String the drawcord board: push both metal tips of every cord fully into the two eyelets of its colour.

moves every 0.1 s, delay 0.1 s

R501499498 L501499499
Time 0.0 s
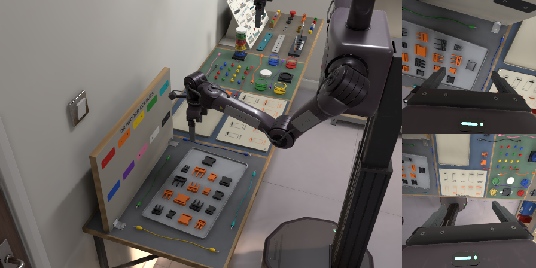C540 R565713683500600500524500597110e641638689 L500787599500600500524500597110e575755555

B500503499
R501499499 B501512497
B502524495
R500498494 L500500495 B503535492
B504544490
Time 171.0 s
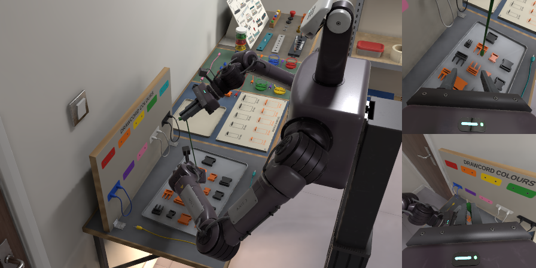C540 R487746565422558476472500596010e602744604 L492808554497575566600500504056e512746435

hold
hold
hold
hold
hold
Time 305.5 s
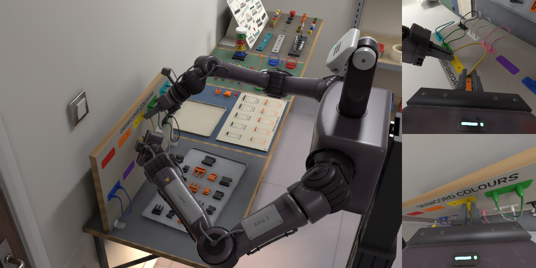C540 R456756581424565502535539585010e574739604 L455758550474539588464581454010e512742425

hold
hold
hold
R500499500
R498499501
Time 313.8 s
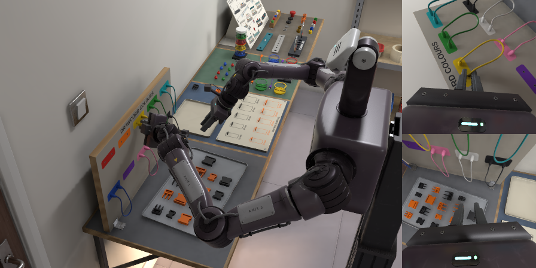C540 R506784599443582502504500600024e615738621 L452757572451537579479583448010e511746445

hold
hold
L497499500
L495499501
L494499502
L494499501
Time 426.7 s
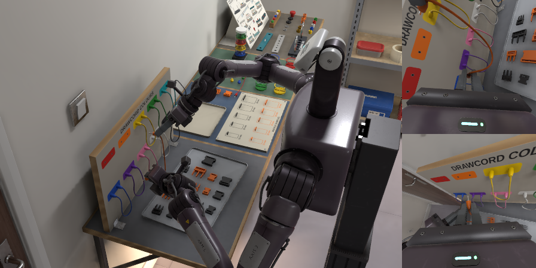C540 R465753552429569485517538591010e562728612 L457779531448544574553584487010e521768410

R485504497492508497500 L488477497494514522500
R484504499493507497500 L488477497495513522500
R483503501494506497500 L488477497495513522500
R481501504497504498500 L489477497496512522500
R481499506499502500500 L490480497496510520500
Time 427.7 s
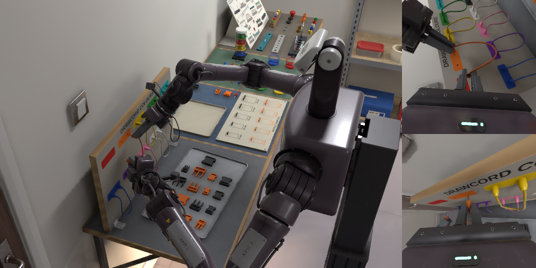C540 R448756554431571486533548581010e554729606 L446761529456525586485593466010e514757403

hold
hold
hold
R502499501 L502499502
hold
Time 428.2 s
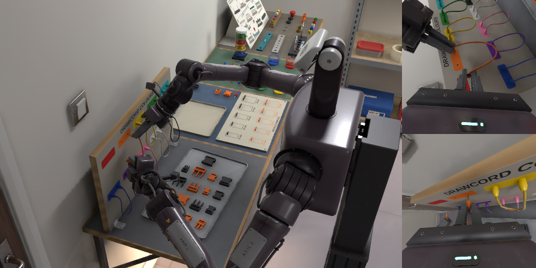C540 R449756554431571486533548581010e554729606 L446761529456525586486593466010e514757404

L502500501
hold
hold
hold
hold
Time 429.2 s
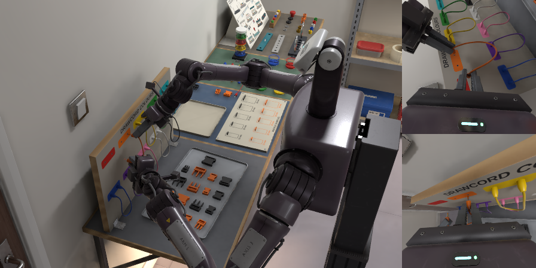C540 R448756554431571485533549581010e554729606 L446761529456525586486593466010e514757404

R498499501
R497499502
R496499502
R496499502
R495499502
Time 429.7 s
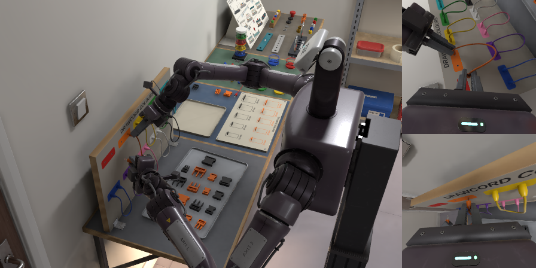C540 R446756555431571485533549581010e553729605 L447761529456525586486593466010e514757404

R494499502
R494499503
R493499503
R492499503
R492499503
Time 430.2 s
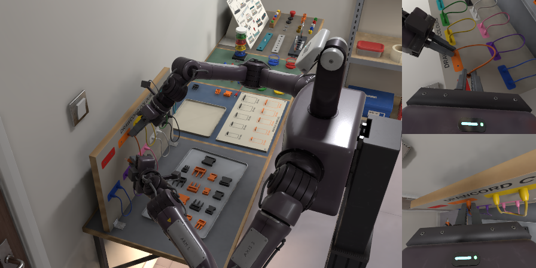C540 R444756556432571485533549581010e552728604 L447761529456525586486593466010e514757404

R493499503
R492499504
R490499505
R489499505
R489499505
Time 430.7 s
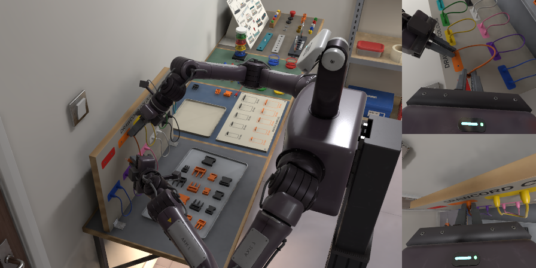C540 R444756556432572484532549581010e551728603 L447761529456525586486593466010e514757404

R493499504
R497498502
hold
R498498502e500496501 L501499500
hold
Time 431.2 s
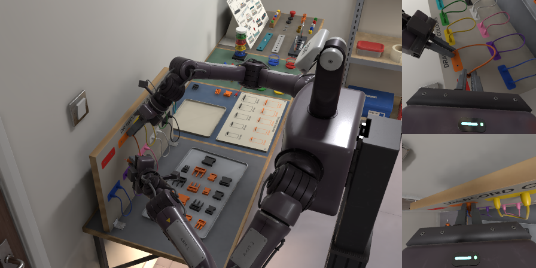C540 R443756556432572484533549581010e551727604 L447761529456525586486593466010e514757404

hold
hold
hold
hold
R499498501
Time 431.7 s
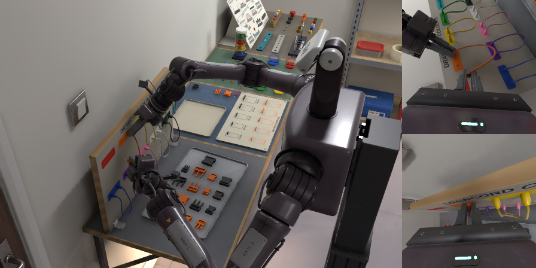C540 R443756556432572484533549581010e551727604 L447761529456525586486593466010e514757404

R500498501
hold
hold
hold
hold
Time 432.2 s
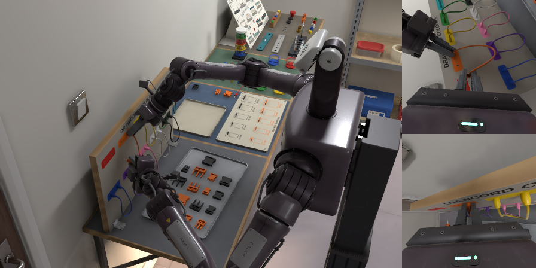C540 R443756556431571485533549581010e552727604 L447761529456525586486593466010e514757404

hold
hold
hold
R501499500500500500500
hold
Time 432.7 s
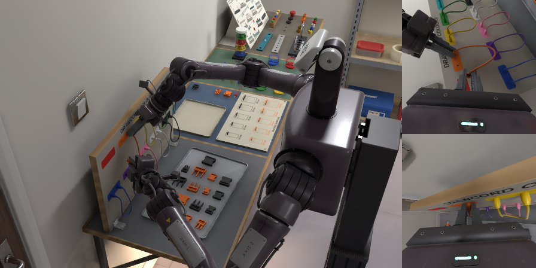C540 R443756556432571485533549581010e552727604 L447761529456525586486593466010e514757404

hold
hold
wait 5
R501499500500500500514
hold
hold
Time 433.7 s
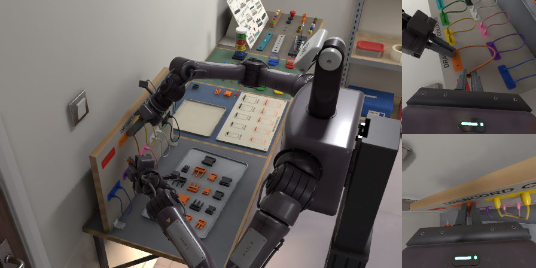C540 R443756556432571485533549581013e551727604 L447761529456525586486593466010e514757404

hold
hold
hold
R503499500
R506496500500500501500
R512493501
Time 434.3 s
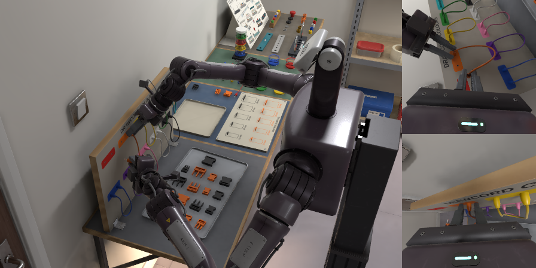C540 R444755556431571485533549581024e552727605 L446761529456525586486593466010e514757404

R521492502501500500500
R529496504503498500500 L502498502
R533507509507495499500 L504496508502500500500
R534519513510493497500 L506494517503499500500
R535528515512491496500 L506491527504498499500
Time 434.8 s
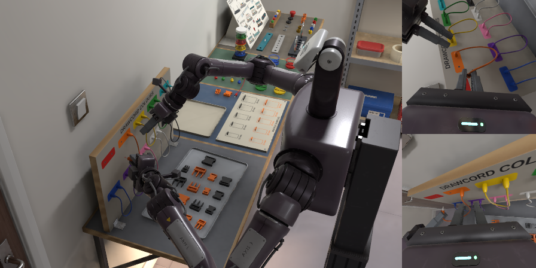C540 R459757559434574488528540587024e561728611 L448760533456523587486594468010e513759406

R536533517513490496500 L504489531505498498500
R537534517513490495500 L498491526504498498500
R537534517513489495500 L493494518503499499500
R536533516512488495500e526502511 L492497509
R536532515511488494500e525500510 L494499503
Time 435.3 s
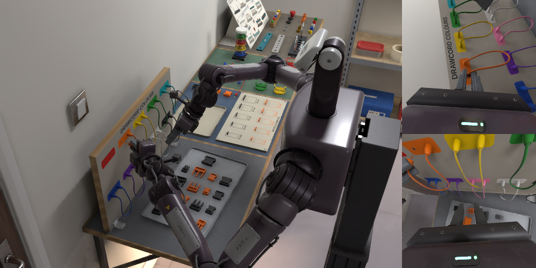C540 R479776569443582494511515598024e576731618 L446756545454519587489596474010e510764418

R534531514510489494500e523501508 L497499500
R531528513509490495500
R523520510507493497500
R514513505504496498500
R506505502502498499500
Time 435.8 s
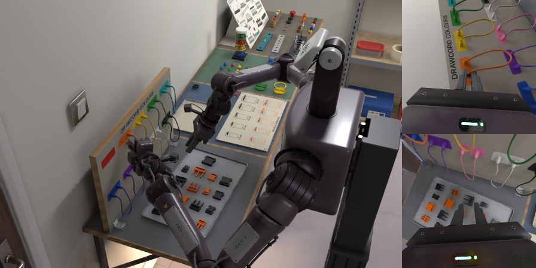C540 R493789574450587497496501600024e586731621 L445756545454519587489596474010e509764419

L500500499
hold
hold
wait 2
L501499498
R500499498
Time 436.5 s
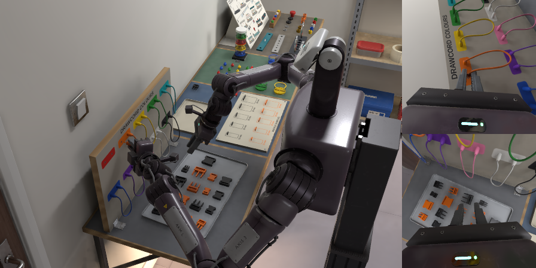C540 R493790575451587497495500600024e586731621 L445756545454519587489596474010e509764419

hold
hold
hold
L500499500
L498499500
L497499501
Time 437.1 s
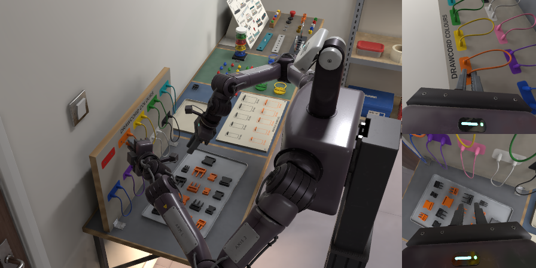C540 R493790574451587498495500600024e586731621 L444756545454519587489596474010e509764419

L498499501
L499499500
L499499500
L499499500
L499499500
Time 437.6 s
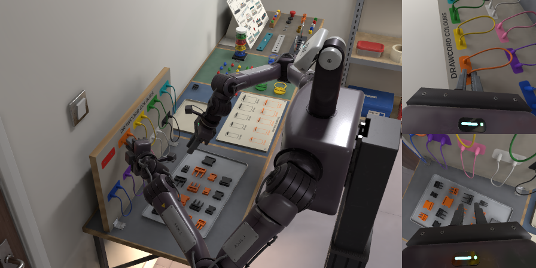C540 R493790574451587498495500600024e586731621 L443756546454519587489596474010e508764420

L498499500
L498499500
L498500500
L497500500
hold
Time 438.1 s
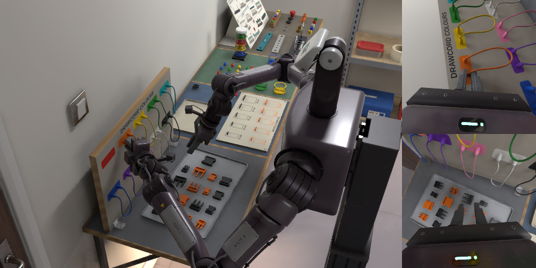C540 R493790574451587498495500600024e586731621 L442756546455518587489596474010e508763420

L498499500500499500500
hold
hold
hold
hold
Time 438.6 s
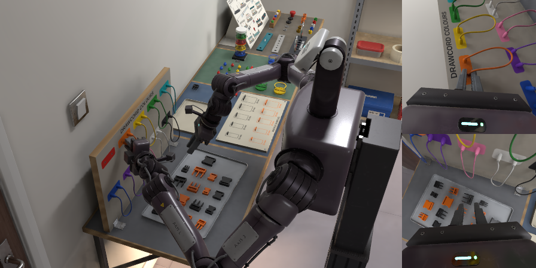C540 R493790574451587498495500600024e586731621 L442756546454519587489596474010e508763421

hold
L497499501
L495500502
L495500502
L495500501
L493500502
L492500502
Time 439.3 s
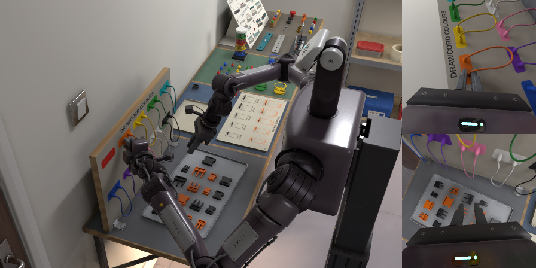C540 R493789574451587498495500600024e586731621 L441756547455519587489596474010e507763422

L492500503
L491500503
L490499503
L491499502
L491499502
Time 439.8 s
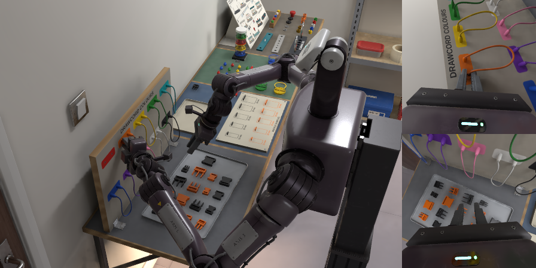C540 R493789574451587498495500600024e586731621 L440756547455519587489596474010e506763423

L489499503
L490499502
L493499501
L495499500
hold
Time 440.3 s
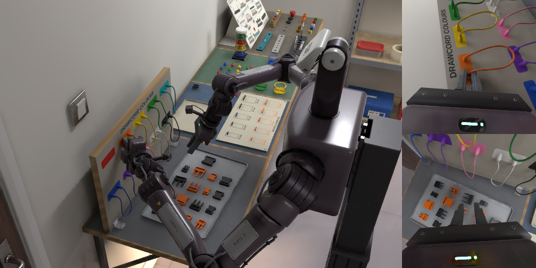C540 R493790574451587498495500600024e586731621 L440756547455519587489596474010e506763423

hold
hold
hold
hold
L497499500
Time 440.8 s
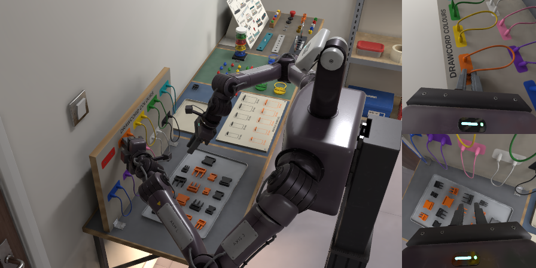C540 R493789574451587498495500600024e586731621 L440756547455519587489596474010e506763423

L499499499
hold
hold
hold
hold
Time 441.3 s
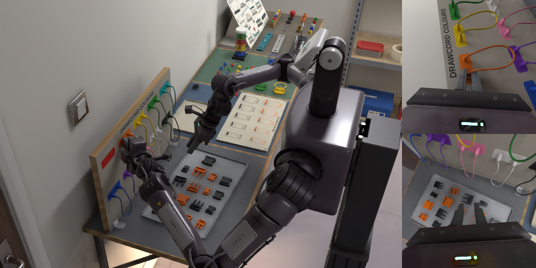C540 R493790574451587497495500600024e586731621 L440756547455519587489596474010e507763422

L499499499500499500514
hold
hold
hold
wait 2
R502499500
